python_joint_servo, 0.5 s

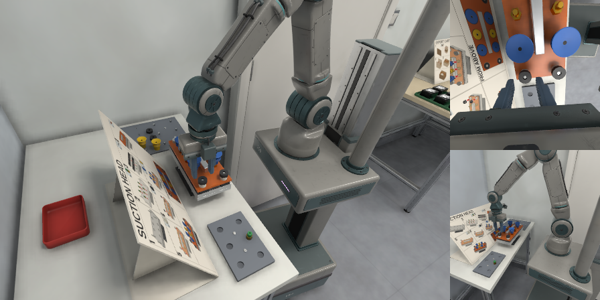R joints -10 14 7 121 -2 45 102, 446 111 140, -1 0 -100, -99 -11 1, 37. Torso joints 526. Base. Camera 586 590 621, -30 -72 -63, -94 33 7
arm.servo_j([-0.175, 0.250, 0.117, 2.112, -0.041, 0.788, 1.778])
arm.gripper.move(0.037)
torso.move(0.526)
base.move(0.000, 0.000, 0.000)

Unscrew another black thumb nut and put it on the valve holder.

arm.servo_j([-0.221, 0.262, 0.064, 2.130, -0.021, 0.749, 2.039])
